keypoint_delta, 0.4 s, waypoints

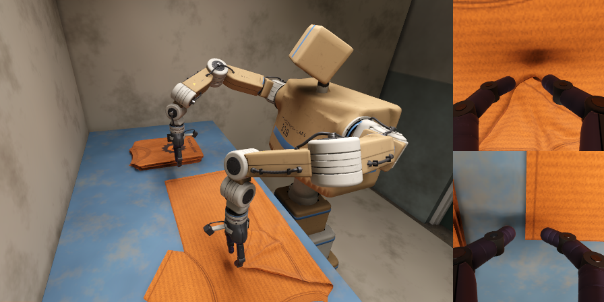R -191 566 937, -3 100 0, 35 1 -94, 26, tips 0 -22 146, 0 21 146. L 45 608 492, 1 100 0, -34 0 94, 28, tips 0 23 146, 0 -22 147. Base. Camera 662, 2 47 88, 100 -4 0

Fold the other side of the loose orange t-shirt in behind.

R482524477487499497490498489t500499500i500502500 L404485464409481471412481463t500500500i500499500 B500500500
